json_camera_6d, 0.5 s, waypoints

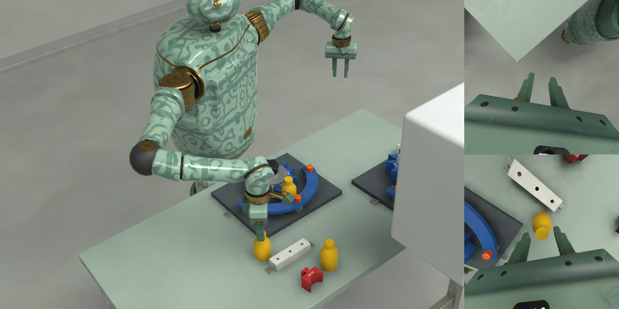R 82 214 1641, 9 80 59, -8 60 -80, 47. L 410 -307 2195, 8 81 58, -96 -10 27, 30. Base. Camera 1244, -8 -80 -59
{"right": {"position": [0.082, 0.214, 1.641], "rotation": [0.993, -0.020, -0.117, -0.082, 0.600, -0.796], "gripper": 0.047}, "left": {"position": [0.410, -0.307, 2.195], "rotation": [-0.277, 0.581, -0.765, -0.957, -0.101, 0.271], "gripper": 0.030}, "base": [0.000, 0.000, 0.000]}

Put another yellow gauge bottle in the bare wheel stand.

{"right": {"position": [0.084, 0.227, 1.650], "rotation": [0.993, -0.019, -0.118, -0.083, 0.601, -0.795], "gripper": 0.007}, "left": {"position": [0.410, -0.307, 2.195], "rotation": [-0.277, 0.581, -0.765, -0.957, -0.101, 0.271], "gripper": 0.030}, "base": [0.000, 0.000, 0.000]}
